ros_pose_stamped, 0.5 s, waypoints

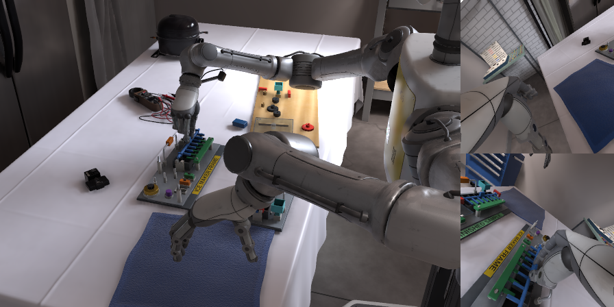R 653 -281 83, 0 5 -100, 16 99 5, 3, tips 16 37 134, 17 66 135, 7 48 68, -11 47 60. L 454 359 256, 0 0 -100, -100 0 0, 104, tips 9 10 133, 25 -112 135, 6 -113 135, -11 -113 131. Base. Camera 327 1006 875, 13 -83 -54, -99 -15 -1
right_pose: {position: {x: 0.6533, y: -0.2812, z: 0.0829}, orientation: {x: -0.080, y: -0.996, z: -0.025, w: 0.000}}
right_gripper: {position: 0.0034}
right_thumb: {thumb_x: 0.0164, thumb_y: 0.0375, thumb_z: 0.1339}
right_index: {index_x: 0.0171, index_y: 0.0659, index_z: 0.1351}
right_middle: {middle_x: 0.0070, middle_y: 0.0483, middle_z: 0.0679}
right_ring: {ring_x: -0.0107, ring_y: 0.0469, ring_z: 0.0603}
left_pose: {position: {x: 0.4535, y: 0.3586, z: 0.2565}, orientation: {x: 0.707, y: -0.708, z: 0.000, w: 0.001}}
left_gripper: {position: 0.1037}
left_thumb: {thumb_x: 0.0088, thumb_y: 0.0099, thumb_z: 0.1331}
left_index: {index_x: 0.0249, index_y: -0.1125, index_z: 0.1348}
left_middle: {middle_x: 0.0065, middle_y: -0.1126, middle_z: 0.1353}
left_ring: {ring_x: -0.0114, ring_y: -0.1131, ring_z: 0.1313}
base: {forward: 0.0000, left: 0.0000, turn_left: 0.000}

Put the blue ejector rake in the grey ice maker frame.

right_pose: {position: {x: 0.6534, y: -0.2849, z: 0.0724}, orientation: {x: -0.084, y: -0.996, z: -0.035, w: 0.000}}
right_gripper: {position: 0.0000}
right_thumb: {thumb_x: 0.0194, thumb_y: 0.0555, thumb_z: 0.1279}
right_index: {index_x: 0.0199, index_y: 0.0475, index_z: 0.1282}
right_middle: {middle_x: 0.0070, middle_y: 0.0478, middle_z: 0.0683}
right_ring: {ring_x: -0.0106, ring_y: 0.0463, ring_z: 0.0604}
left_pose: {position: {x: 0.4535, y: 0.3584, z: 0.2565}, orientation: {x: 0.707, y: -0.708, z: 0.000, w: 0.001}}
base: {forward: -0.0001, left: -0.0001, turn_left: 0.000}
